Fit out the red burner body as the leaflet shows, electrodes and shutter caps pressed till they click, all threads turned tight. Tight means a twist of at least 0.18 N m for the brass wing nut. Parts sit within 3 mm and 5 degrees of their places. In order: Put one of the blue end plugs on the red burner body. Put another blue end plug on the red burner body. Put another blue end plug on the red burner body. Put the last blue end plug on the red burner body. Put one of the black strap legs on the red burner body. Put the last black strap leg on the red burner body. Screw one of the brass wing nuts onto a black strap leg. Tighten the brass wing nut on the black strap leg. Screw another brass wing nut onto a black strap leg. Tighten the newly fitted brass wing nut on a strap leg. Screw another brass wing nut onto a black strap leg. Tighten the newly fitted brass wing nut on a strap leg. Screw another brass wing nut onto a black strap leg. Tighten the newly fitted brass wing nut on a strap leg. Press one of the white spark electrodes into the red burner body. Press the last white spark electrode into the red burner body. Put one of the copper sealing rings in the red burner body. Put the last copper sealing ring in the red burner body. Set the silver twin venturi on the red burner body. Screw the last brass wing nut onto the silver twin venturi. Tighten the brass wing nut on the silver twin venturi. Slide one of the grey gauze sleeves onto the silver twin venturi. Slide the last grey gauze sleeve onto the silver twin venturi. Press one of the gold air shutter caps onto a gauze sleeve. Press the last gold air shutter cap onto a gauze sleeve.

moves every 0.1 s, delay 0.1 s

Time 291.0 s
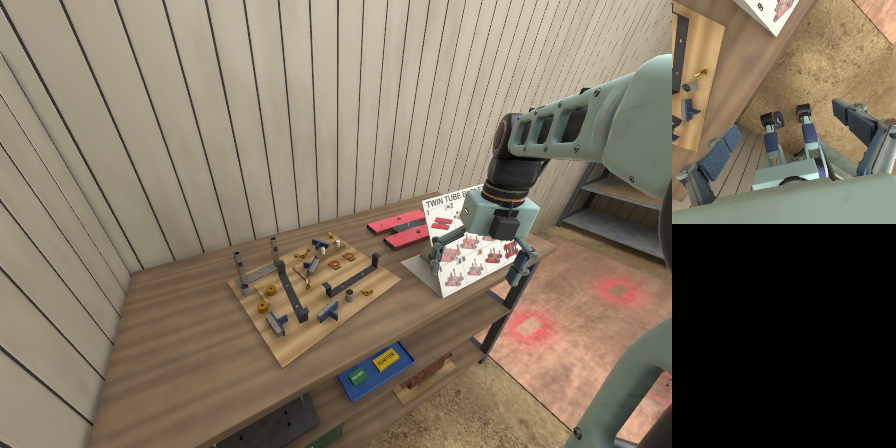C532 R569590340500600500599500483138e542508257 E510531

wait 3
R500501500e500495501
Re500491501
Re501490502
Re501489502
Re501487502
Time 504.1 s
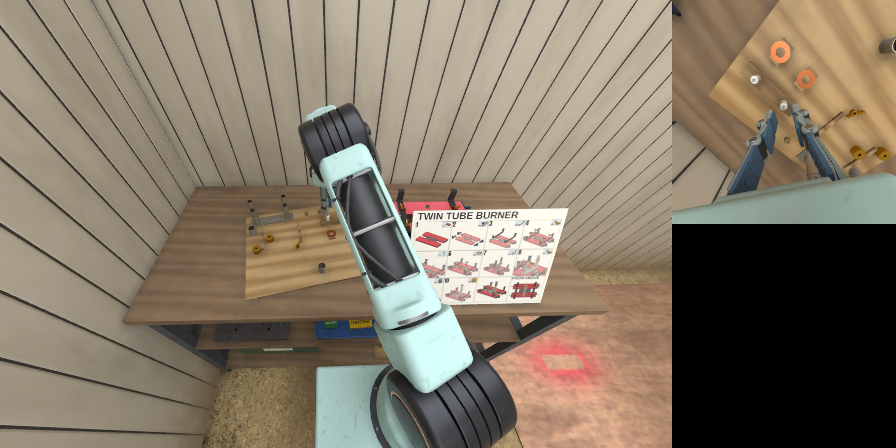C549 R491656406500600500470500405026e500547327 E498548

hold
R501509500
R502518500
R501521501
R500519501
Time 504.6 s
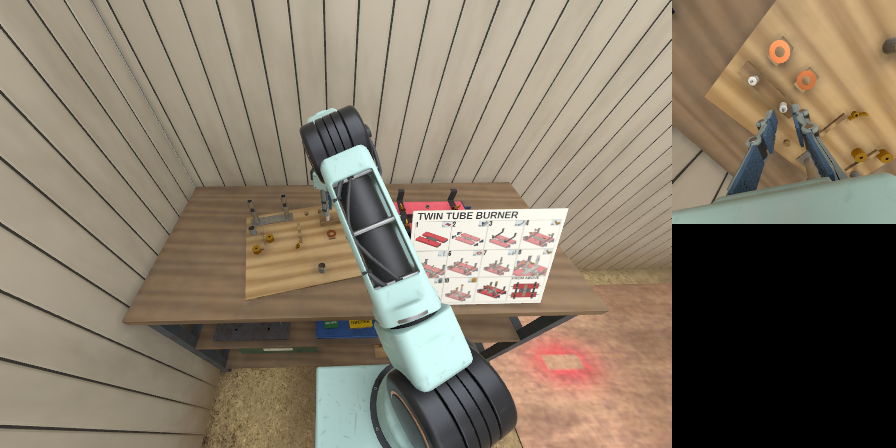C549 R491661406499600500470500405026e500550329 E498548

R500516500
R501514500
R500511500
R500507500
hold
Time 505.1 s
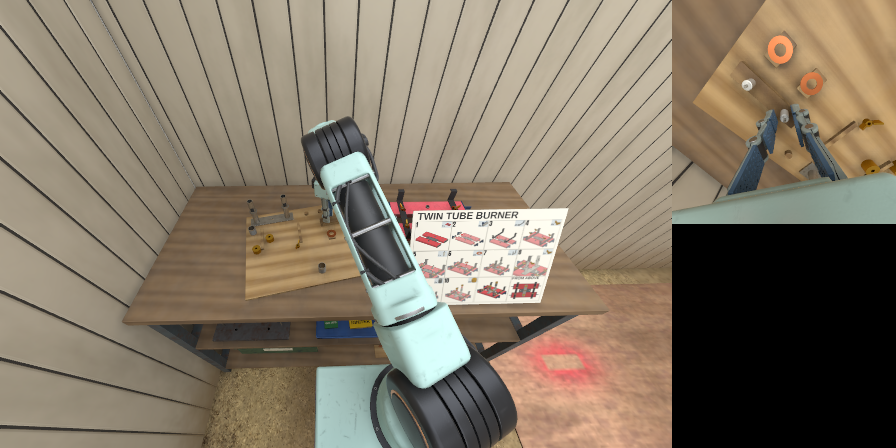C549 R491668406499600500470499405026e499554330 E498548

hold
R500500500500500500474
hold
hold
hold
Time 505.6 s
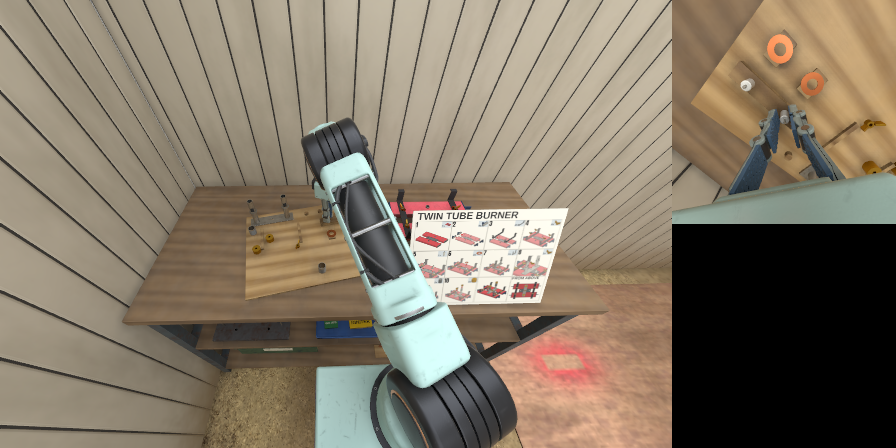C549 R491669406499600500470500405013e499554331 E498548

hold
hold
hold
hold
R500495500
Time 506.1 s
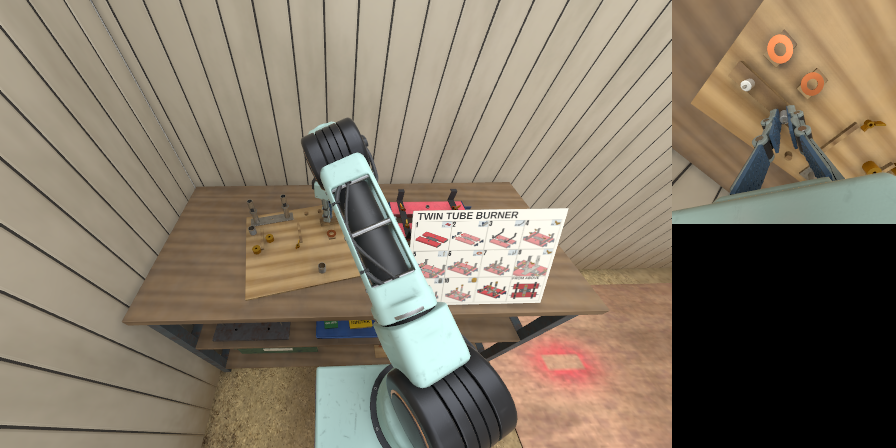C549 R491669406499600500470500405013e499554331 E498548

R500490500
R501482500
R504476500
R514476500500502500500
R526479501500504500500
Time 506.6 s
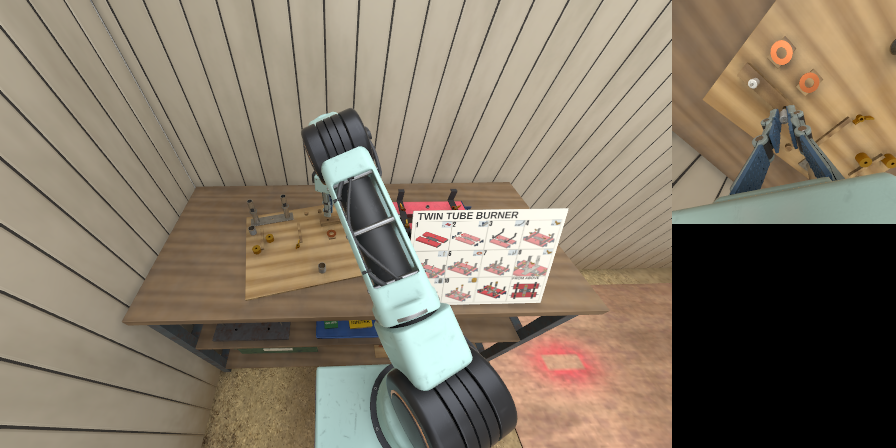C549 R493660406499600500470500405013e500550329 E498548

R539484501500506500500
R549487501500508500500
R551490501499508500500
R553490502499508499500
R553492502500508499500
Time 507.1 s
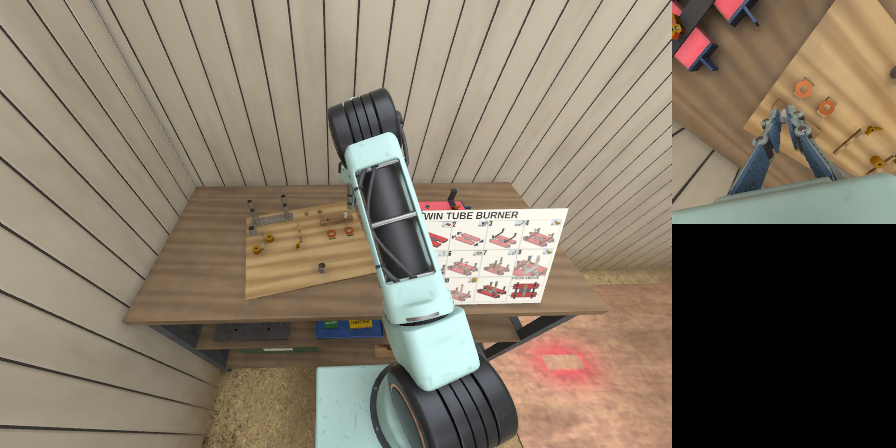C549 R517652407499600500458500409013e510543328 E498548

R551495502500508500500
R553498502500508500500
R553501502500508500500
R553504501500508499500
R552506501500508499500
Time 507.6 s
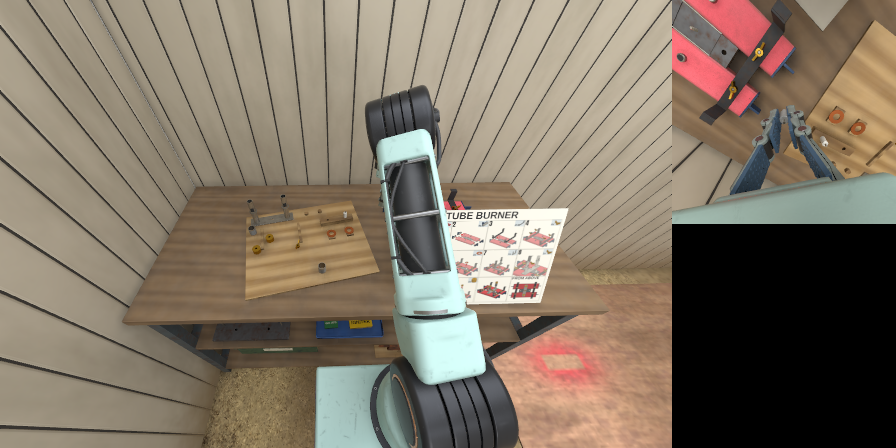C549 R548651408499600500443500418013e526543332 E498548

R552509502500508500500
R552510502501508500500
R548509501501507500500
R541507502501507499500
R529506501500505499500
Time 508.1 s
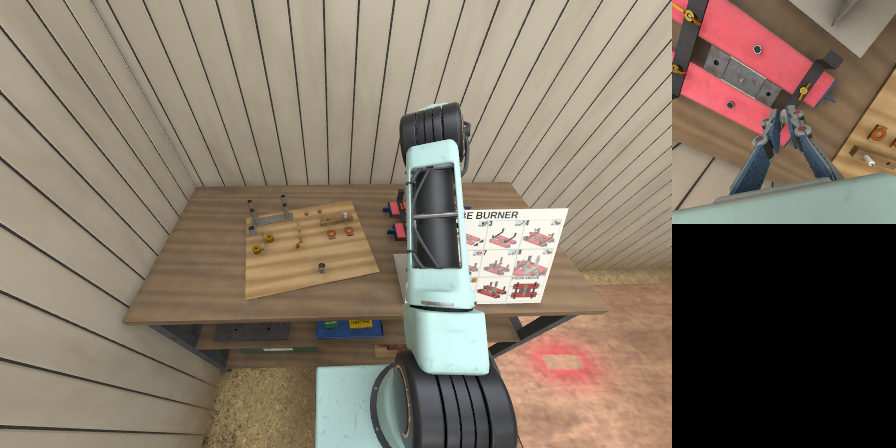C549 R575656409499600500432500427013e540551336 E498548

R518504501500503499500
R508502500
hold
R500500500
hold
hold
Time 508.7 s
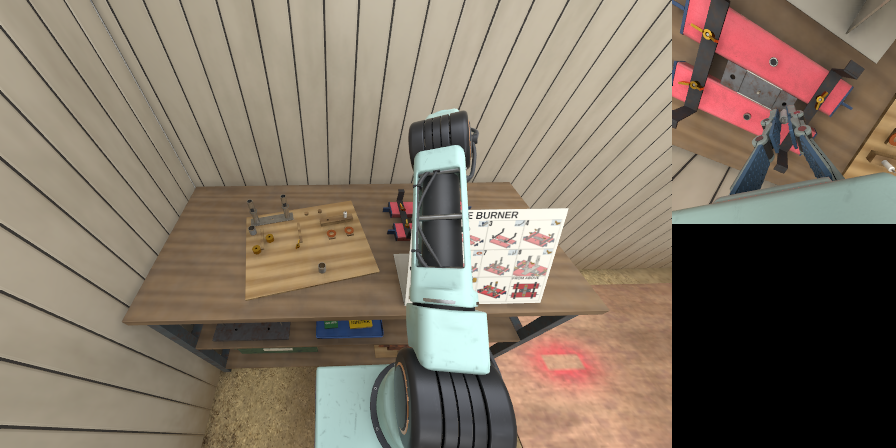C549 R580657409500600500430500429013e543553336 E498548

R500504500500500501500
R500509500
R500515500
R500518501
R500515501
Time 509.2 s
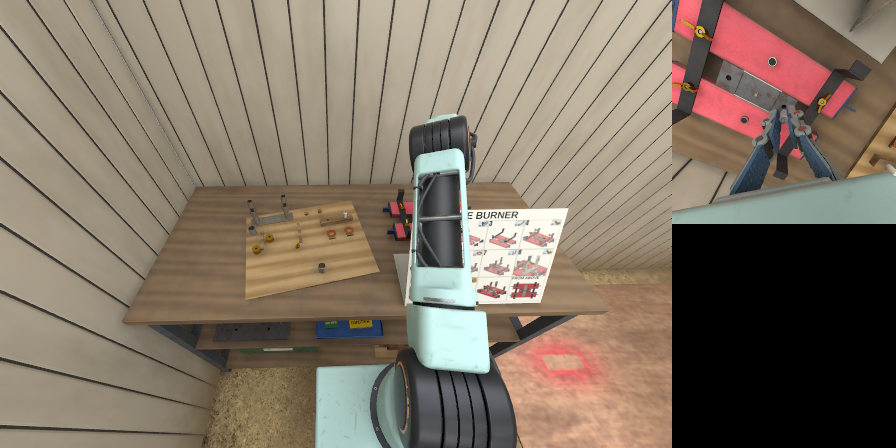C549 R580663409499600500430500429013e544557338 E498548

R500511500
R500509500
R500508500
hold
hold
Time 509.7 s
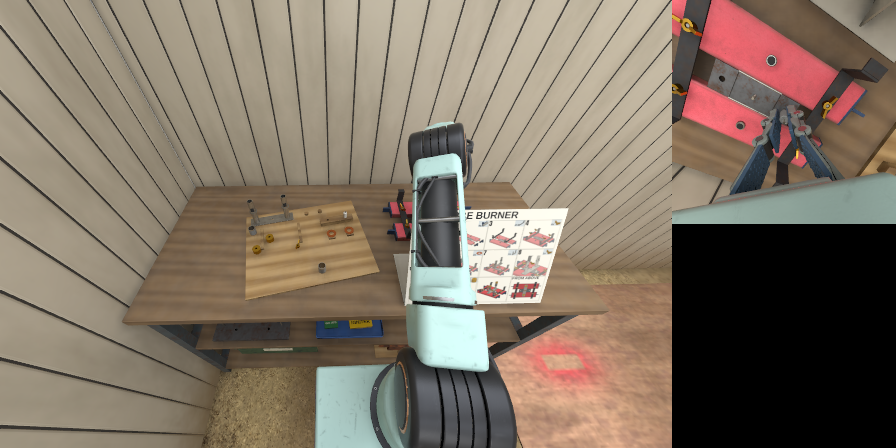C549 R580667409499600500430500429013e544559338 E498548

hold
R500501500
R500503500
R500505500
R500507500
R500508500
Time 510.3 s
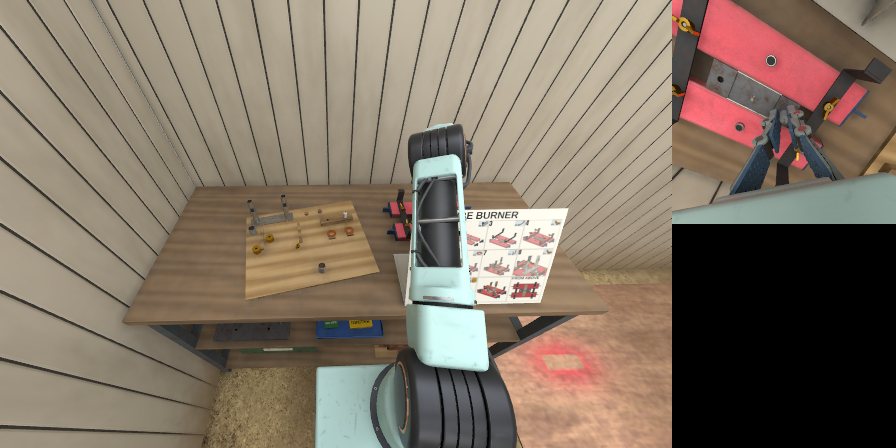C549 R580669409499600500430500429013e544560339 E498548

R500509500
R500512500
R500514500
hold
hold
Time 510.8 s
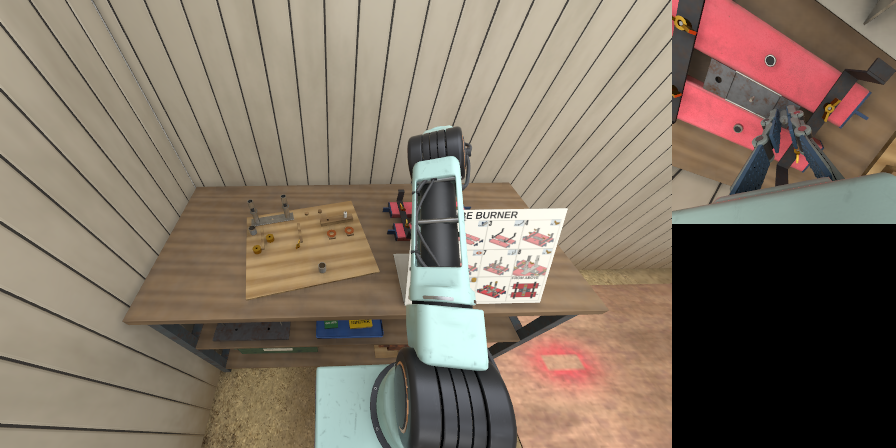C549 R580670410499600501430500429012e545561340 E498548

R500512500
R500510500
R500507500
R500503500
R500500500
R500497500
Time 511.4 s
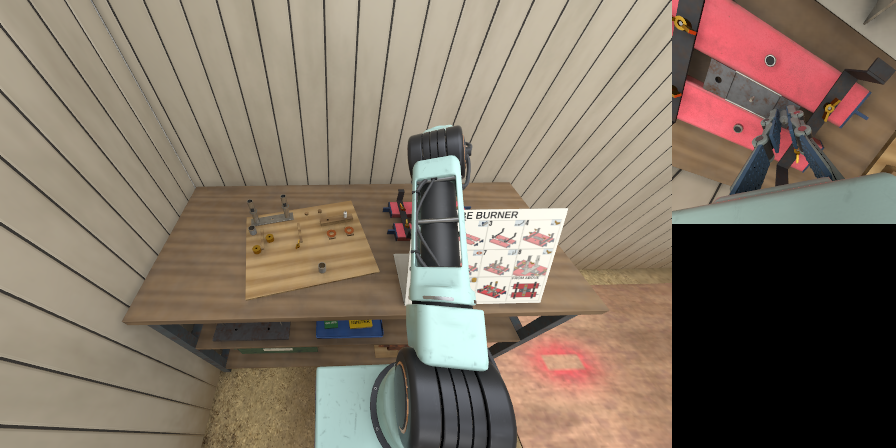C549 R580669409499600501430500429013e544560339 E498548

hold
hold
R500498500500500500511
R500499500
R500500500
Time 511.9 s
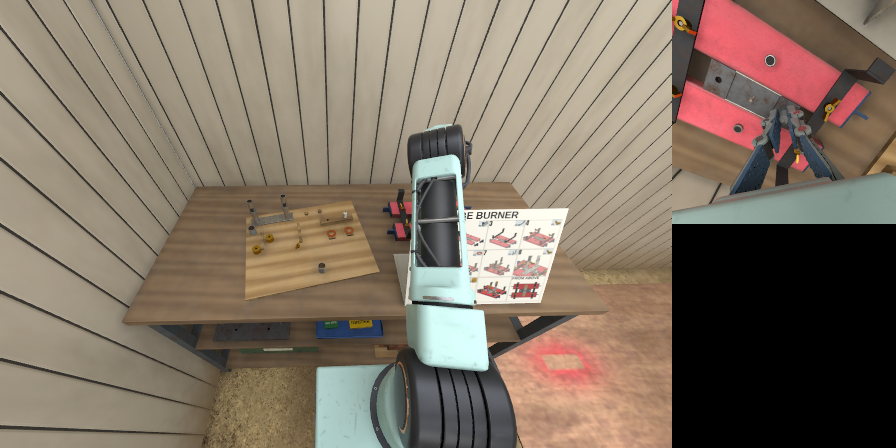C549 R580669409499600501430500429014e544560339 E498548

hold
hold
hold
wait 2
R500497500
R500492500
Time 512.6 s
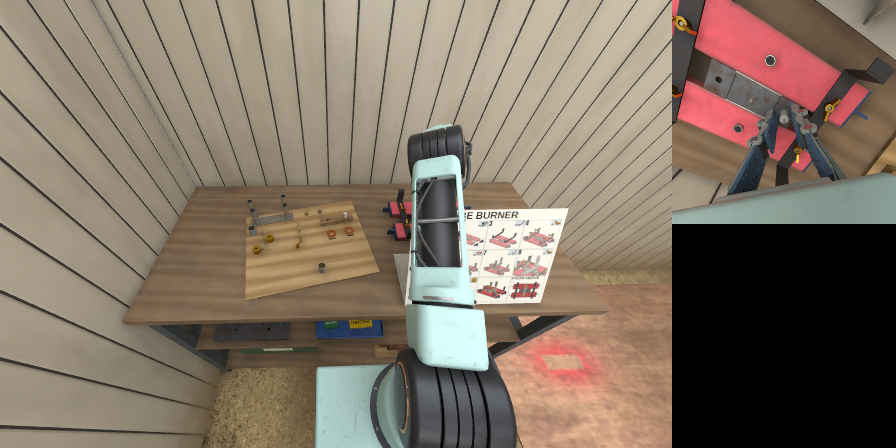C549 R580669409499600501430500429024e544560339 E498548

R500484500
R499478500
R494475500500496500500
R486478500500491500503
R473484500500484499500
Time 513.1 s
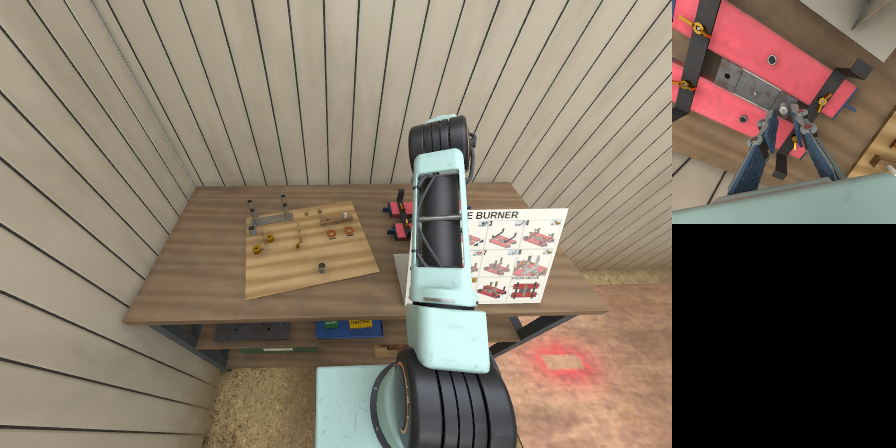C549 R578659409499600501433500426024e542553336 E498548

R462491500500477498500
R454497500501472498500
R450499501501469498500
R447500501500468498500
R446500501500468497500
